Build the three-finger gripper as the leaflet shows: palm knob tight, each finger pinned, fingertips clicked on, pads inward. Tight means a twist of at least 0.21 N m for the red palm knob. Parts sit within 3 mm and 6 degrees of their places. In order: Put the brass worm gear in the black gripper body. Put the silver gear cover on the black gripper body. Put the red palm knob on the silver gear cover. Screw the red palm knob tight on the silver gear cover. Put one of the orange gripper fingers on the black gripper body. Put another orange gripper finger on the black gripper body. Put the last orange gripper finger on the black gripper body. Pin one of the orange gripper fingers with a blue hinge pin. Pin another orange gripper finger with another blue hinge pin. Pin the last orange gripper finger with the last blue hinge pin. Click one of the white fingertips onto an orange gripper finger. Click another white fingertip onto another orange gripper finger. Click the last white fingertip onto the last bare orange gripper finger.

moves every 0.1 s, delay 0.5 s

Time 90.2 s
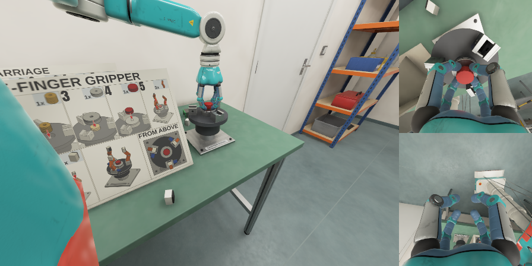C533 R615498231500600500400500503033t500477623i523500623m500523623r477500623e618447158 L508544364501600500571500570027t500519622i519500623m500479622r481500623e438474347 E544533

L497498501501553500500
L498498501501553500500e499497500
L498498501501553501500
L498498502501553500500
L498498502501553500500
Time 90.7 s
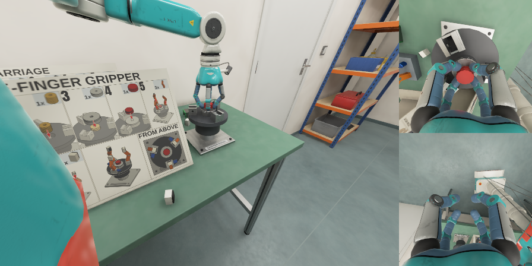C533 R615498231500600500400500503033t500477623i523500623m500523623r477500623e618447158 L508544363501600500598499480026t500519623i519500623m500479622r481500622e438474347 E544533

L498498501501553500500
L499498501501554500500m500518491
L499498501501554500500
L499498501501554501500
L499498501501554501500
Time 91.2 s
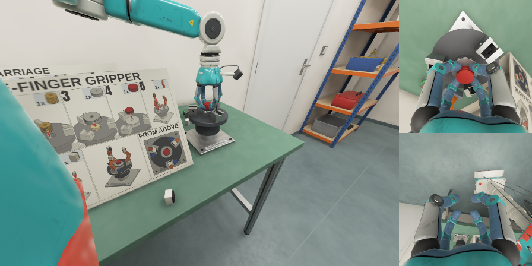C533 R615498231500600500400500503033t500477623i523500623m500523623r477500623e619447158 L507544363501600500537499407026t500519623i519500623m500480622r481500622e438474347 E544533

L499498501501555500500
L499499500501551500500
L499499500500533500500m500516493
L500499500500513500500m501517492r518500491
hold
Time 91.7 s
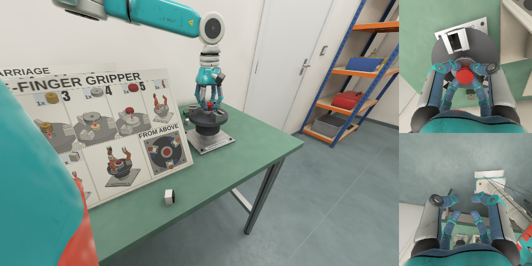C533 R615498231500600500400500503033t500477623i523500623m500523623r477500623e619447158 L507544364501600500444500417026t500519623i521500623m500480622r482500622e438474347 E544533

Lm501517492r515501492
Lt500489495i482500492m501513495r512500495
Lt500496499i494500498m500505499r504500499
Lt500501500i501500500m500499500r499500500
Lt500502500i502500500m500498500r498500500
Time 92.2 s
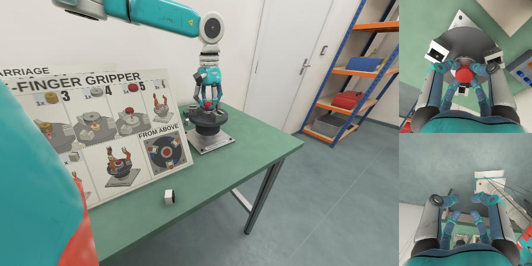C533 R615498231500600500400500503033t500477623i523500623m500523623r477500623e619447158 L507544364501600500408501461025t500519623i522500623m500480622r483500621e438474347 E544533

Lt500503500i503500500m500497500r497500500
Lt500504500i504500500m500496500r496500500
L499499499i504500500
Lt500504500i505500501m500499500
hold
Lt500503500
L499497499t500501500
L499491499t500499500i504500501e501493501
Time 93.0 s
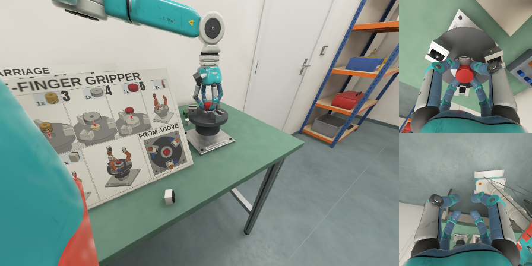C533 R615498231500600500400500503033t500477623i523500623m500523623r477500623e619447158 L507544364501600500408501462032t500522623i524500623m500477622r480500622e438474347 E544533

L500484499i503500500
L500478499t500499500i500500499m500499500r498500500
L500476500t500501500i498500499m500498500r497500500
L499486500r497500501
Lm500498501r497500501
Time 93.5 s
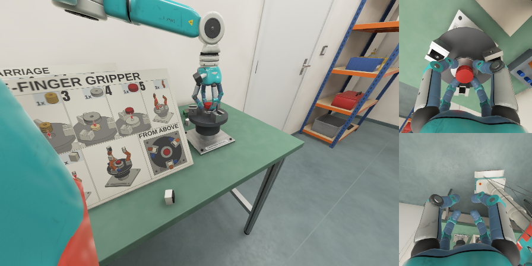C533 R615498231500600500400500503033t500477623i523500623m500523623r477500623e619447158 L507544364501600500408501462037t500526623i527500623m500476622r477500622e438473347 E544533

Li499500500
L500498499
L498496500500498500500t500497500i496500500m500504500r504500500
L489487505500489500500t500496500i495500500m500505500r505500500
L480478511500479500500m500505500
